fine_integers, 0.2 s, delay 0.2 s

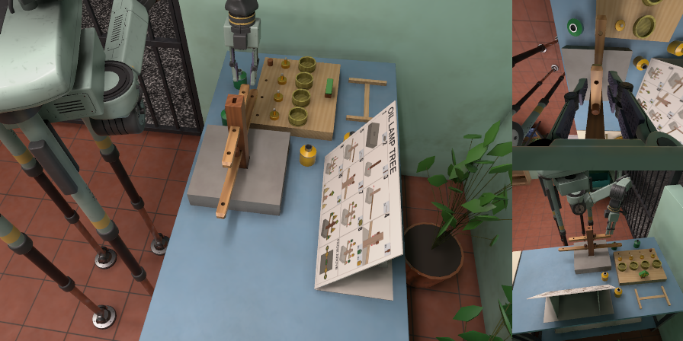R 553 81 282, -5 -14 -99, 95 -30 0, 34. Base. Camera 454 -759 1033, 8 57 -82, 98 -18 -4
55277,8139,28167,24628,17998,-1821,3409,0,0,0

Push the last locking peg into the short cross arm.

58083,14191,25643,27252,14137,-1865,3408,2,27,-1
